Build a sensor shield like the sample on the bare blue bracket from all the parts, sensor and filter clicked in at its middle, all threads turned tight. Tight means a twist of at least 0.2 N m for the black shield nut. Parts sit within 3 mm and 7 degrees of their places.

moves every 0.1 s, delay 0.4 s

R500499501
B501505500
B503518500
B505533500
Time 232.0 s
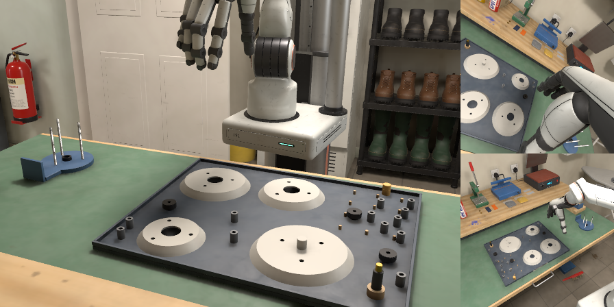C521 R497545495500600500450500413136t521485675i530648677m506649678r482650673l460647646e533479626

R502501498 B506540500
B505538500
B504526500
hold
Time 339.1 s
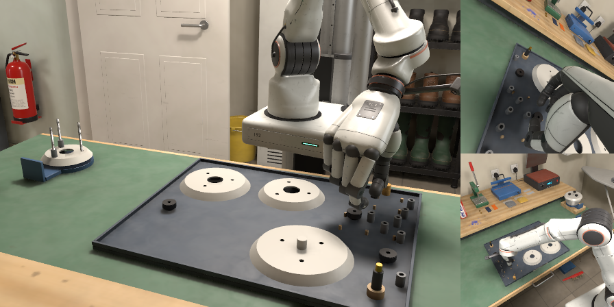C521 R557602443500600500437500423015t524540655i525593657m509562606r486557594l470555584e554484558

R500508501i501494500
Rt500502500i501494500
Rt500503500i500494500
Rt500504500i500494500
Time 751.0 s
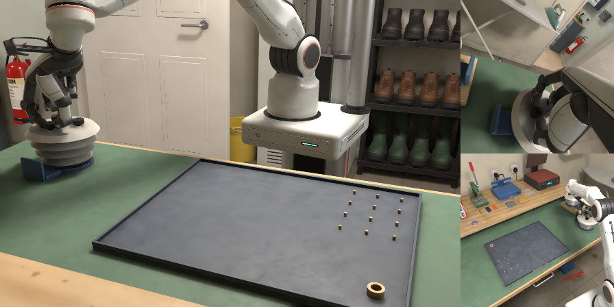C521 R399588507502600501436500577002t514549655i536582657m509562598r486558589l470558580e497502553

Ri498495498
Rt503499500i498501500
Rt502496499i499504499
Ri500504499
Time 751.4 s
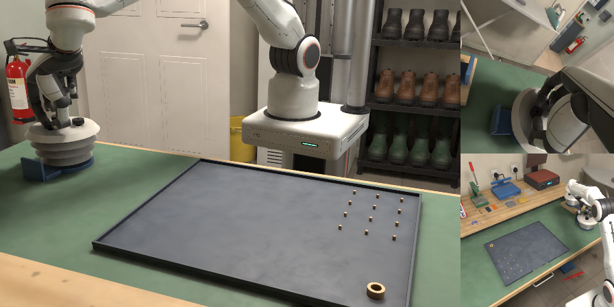C521 R399588507502600501436500577008t522545655i527585657m509562598r486558589l470558580e497502553

Rt495497499i504503499
Rt488501500i511499500
Rt484505500i514495500
Rt488507500i512493500
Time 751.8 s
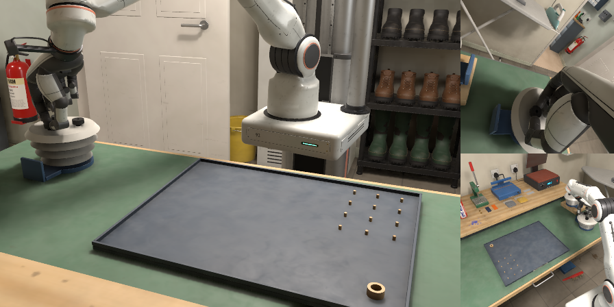C521 R399588507502600501436500577012t526542655i525588657m509562598r486558589l470558580e497502553

Rt495507500i505494499
Rt501507500i498493499
Rt505508499i495493498
Rt505505499
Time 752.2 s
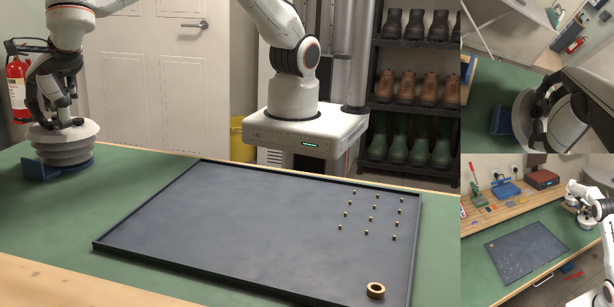C521 R399588507502600501436500577009t512543654i538586656m509562598r486558589l470558580e497502553

Rt505503499i496495498
Rt506502499i495496498
Rt507502499i494497498
Rt509502498i494497497
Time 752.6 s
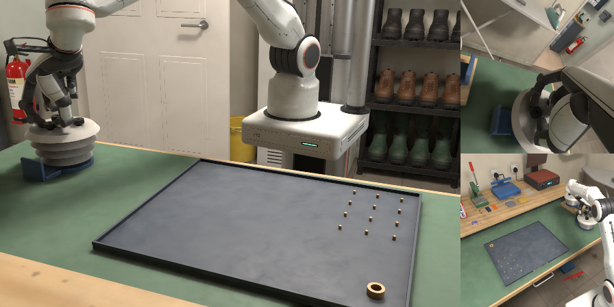C521 R399588507502600501436500577000t511550655i539581656m509562598r486558589l470558580e497502553

Rt510503498i494497497
R501500500t510503498i493496498
Rt510504498i494495498
Rt508505498
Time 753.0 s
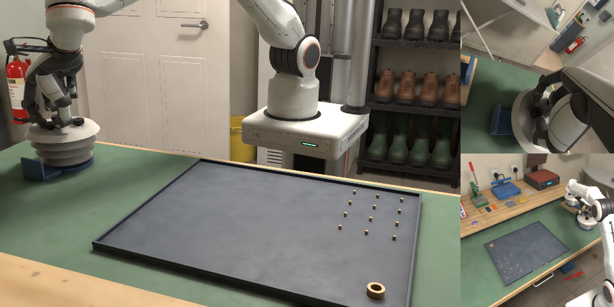C521 R399588507502600501436500577004t514548655i535583657m509562598r486558589l470558580e497502553

Rt504499500i498500500
Rt503497500i499503500
Rt502495500i499504500
Rt498497499i503503499
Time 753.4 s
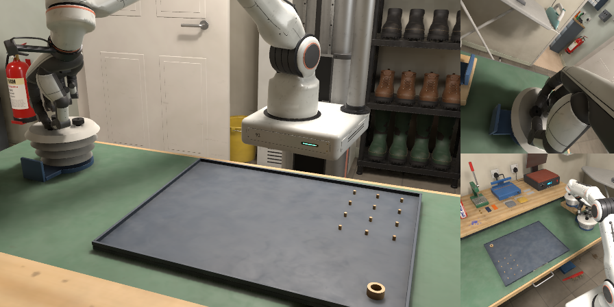C521 R399588507502600501436500577008t523545655i526586657m509562598r486558589l470558580e497502553

Rt491499499i509500499
Rt485503500i514497500
Rt485506500i513494500
Rt491507500i507494500
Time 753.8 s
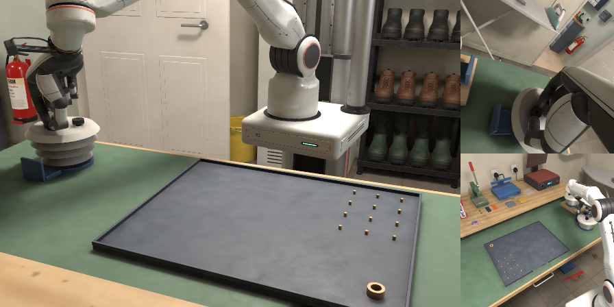C521 R399588507502600501436500577013t527541655i525589657m509562598r486558589l470558580e497502553

Rt499507500i500493499
Rt504508499i496492498
Rt505507499i495492498
Rt506504499i496494498
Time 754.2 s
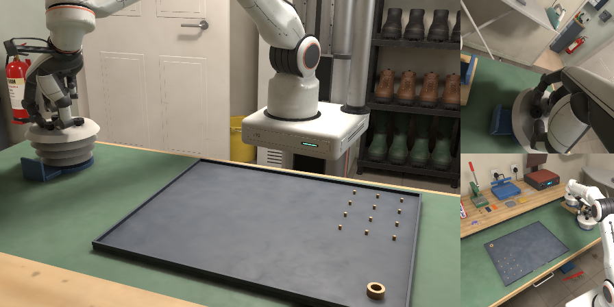C521 R399588507502600501436500577008t510544654i540585657m509562598r486558589l470558580e497502553

Rt506503499i495496498
Rt507502498i494496497
Rt509502498i494496497
Rt510503498i494496497
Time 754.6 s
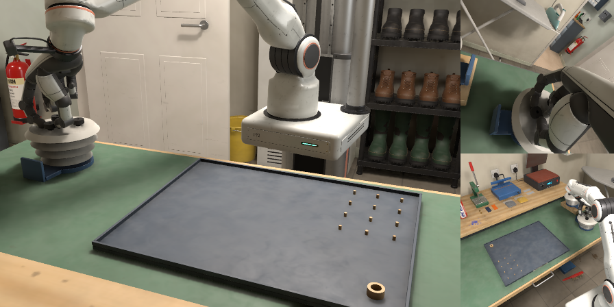C521 R399588507502600501436500577001t511550655i539581657m509562598r486558589l470558580e497502553

Rt510503498i494496497
Rt509504498i493495497
Rt508505498
hold
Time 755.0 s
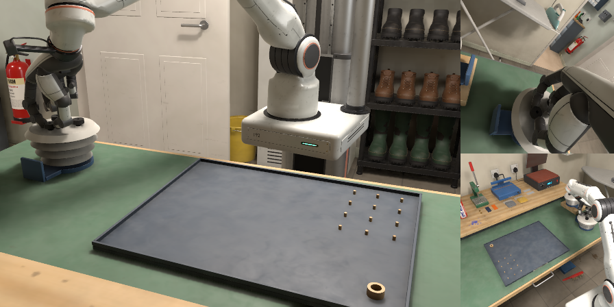C521 R399588507502600501436500577005t516547655i534584657m509562598r486558589l470558580e497502553

Rt502498500i499502500
Rt501495500i499505500
R500499500t500495500i501504500
Rt494497500i506502499
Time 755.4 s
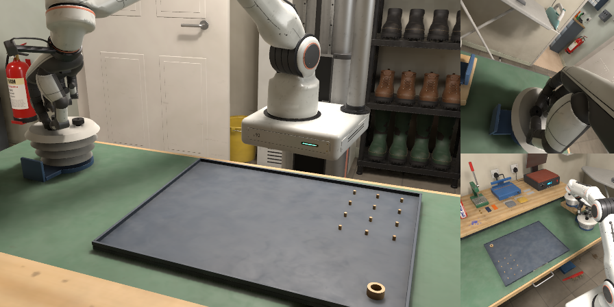C521 R399588507502600501436500577008t525545655i525585657m509562598r486558589l470558580e497502553

Rt487502500i512498500
Rt484505500i514495500
Rt488507500i510493500
Rt496507499i503493499
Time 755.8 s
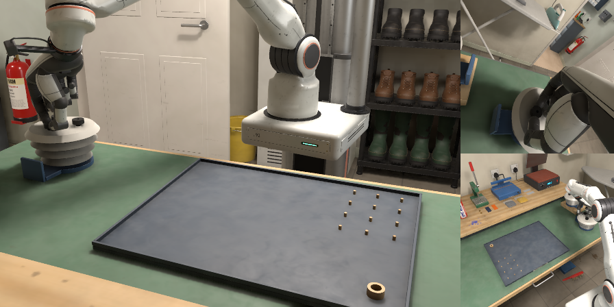C521 R399588507502600501436500577014t526540655i525590657m509562598r486558589l470558580e497502553

Rt503508499i498493498
Rt505508499i495493498
Rt506504499
hold
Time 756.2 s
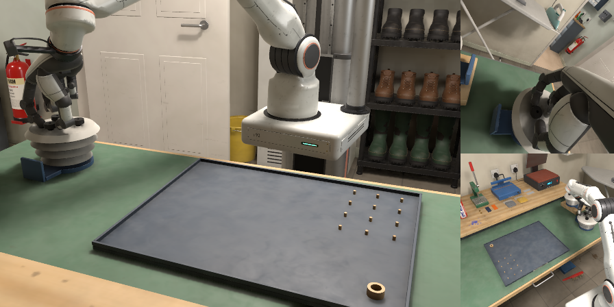C521 R399588507502600501436500577006t509546655i541584657m509562598r486558589l470558580e497502553

Rt506502499i495496498
Rt507502498i494497497
Rt509502498i493497497
Rt509502498i493497497
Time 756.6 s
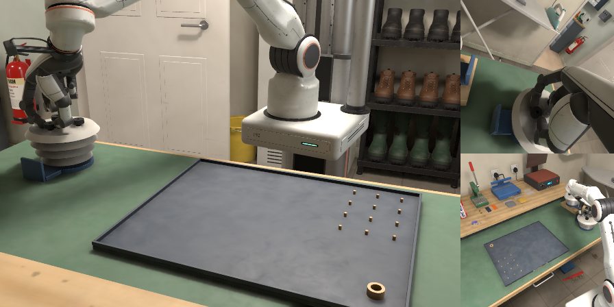C521 R399588507502600501436500577000t512550655i538581657m509562598r486558589l470558580e497502553

Rt510503498i494496497
Rt509504498i495495497
Rt507505498i497495498
Rt503499500i498501500
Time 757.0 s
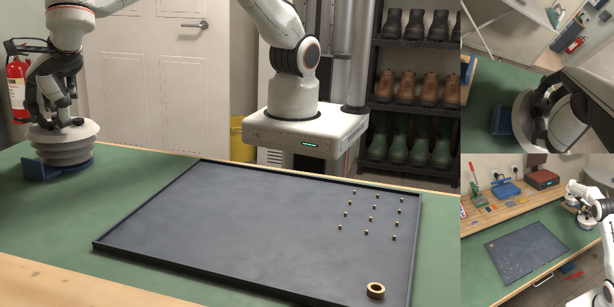C521 R399588507502600501436500577005t517547655i532584657m509562598r486558589l470558580e497502553

Rt502496500i499504500
Rt501495500i500504500
Rt496497500i504503499
Rt489500500i510500500
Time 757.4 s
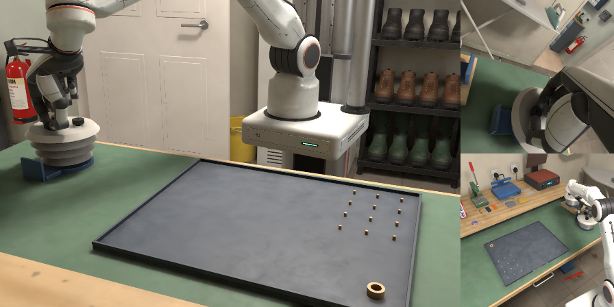C521 R399588507502600501436500577008t525545655i525585657m509562598r486558589l470558580e497502553

Rt485504500i514496500
Rt486506500i512494500
Rt493507499i506493499
Rt500508499i499493498
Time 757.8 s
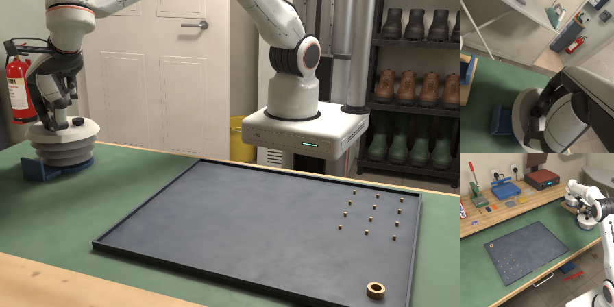C521 R399588507502600501436500577014t524540655i527590657m509562598r486558589l470558580e497502553

Rt505508499i496492498
Rt506506500i495494499
Rt505503500
Rt506502499i496496498
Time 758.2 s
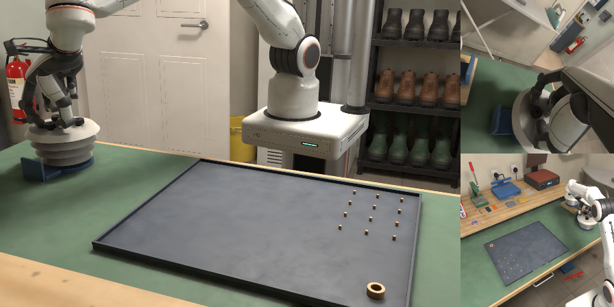C521 R399588507502600501436500577004t509547654i541583656m509562598r486558589l470558580e497502553

Rt507502498i495497497
Rt509502498i494497497
Rt509502498i493497497
Rt510503498i493496497
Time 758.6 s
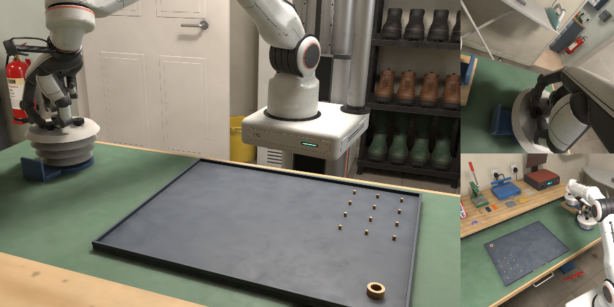C521 R399588507502600501436500577000t512550655i538581657m509562598r486558589l470558580e497502553

Rt509504498i494496497
Rt508505498i496495498
Rt505500500i498500500
Rt503497500i499503500
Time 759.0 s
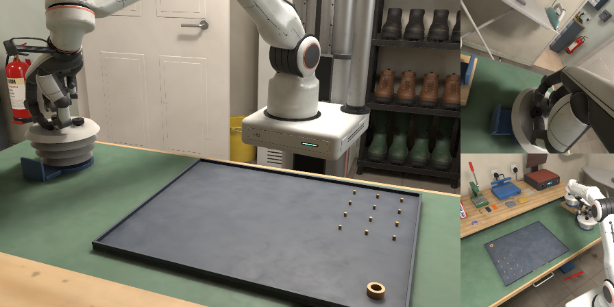C521 R399588507502600501436500577006t518546655i531584657m509562598r486558589l470558580e497502553

Rt502496500i499504500
Rt499496499i502503499
Rt492499500i507501500
Rt486503500i513497500
